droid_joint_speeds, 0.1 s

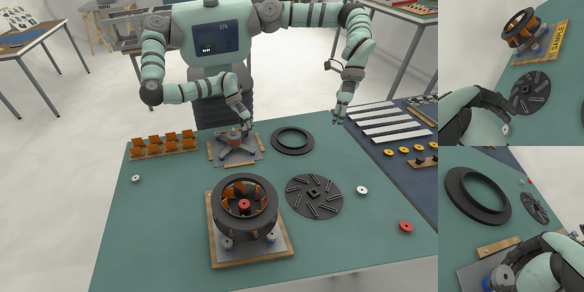R joints 71 23 -87 117 56 -100 120, 354 61 43, -1 0 -100, 91 41 -1, 21, tips 12 22 105, 20 56 105, 5 55 105. L joints 55 83 -50 100 104 -57 15, 531 332 172, 0 0 -100, -86 51 0, 48, tips 12 -9 104, 20 -69 105, 5 -69 106. Torso joints 255. Base. Camera 1098 -89 644, -74 3 -67, 13 99 -10

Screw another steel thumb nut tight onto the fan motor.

[-0.22, -0.55, 0.26, -0.41, 1.13, -1.86, 2.20, 0.92, 0.000, 0.000, 0.000, 0.000, 0.000, 0.000, 0.000, 0.000, 0.000, 0.01, -0.01, 0.00, -0.01, -0.01, -0.01, 0.01, 0.41, 0.000, 0.000, 0.000, 0.000, 0.000, 0.000, 0.000, 0.000, 0.000, 0.000, 0.000, 0.000, 0.00]
